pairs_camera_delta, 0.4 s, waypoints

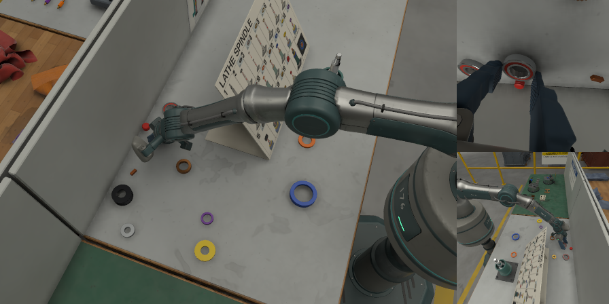R -230 -41 1248, -43 11 90, -64 66 -39, 54. Base. Camera 1116, 1 -46 -89

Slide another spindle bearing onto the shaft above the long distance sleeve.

position x=+41 y=-93 z=-101 rotation rx=+0.2 ry=+7.1 rz=+8.1 grip=-8 | base forward=+0 left=+0 turn_left=+0.0
